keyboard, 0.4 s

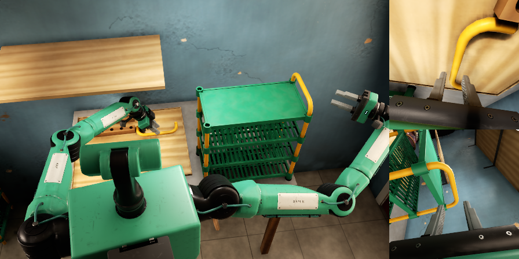R 506 922 962, -91 -8 41, 9 -100 2, 36. L -183 1311 1159, 50 86 8, -14 -2 99, 30. Base. Camera 1363, 0 75 66, 100 0 0

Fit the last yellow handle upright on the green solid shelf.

L> d1 f26
